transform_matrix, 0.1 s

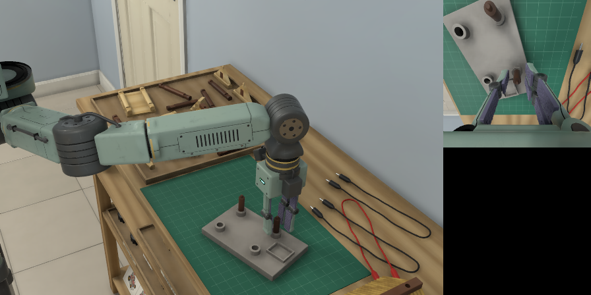R 641 -488 53, 0 0 -100, 100 1 0, 30. Base. Camera 159 -1139 779, 39 73 -56, 88 -47 1
matrix: -0.008 1.000 0.002 0.641 1.000 0.008 -0.003 -0.488 -0.003 0.002 -1.000 0.053; gripper: 0.030
base: 0.000 0.000 0.000

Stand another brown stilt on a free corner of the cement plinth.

matrix: -0.009 1.000 0.001 0.641 1.000 0.009 -0.003 -0.488 -0.003 0.001 -1.000 0.055
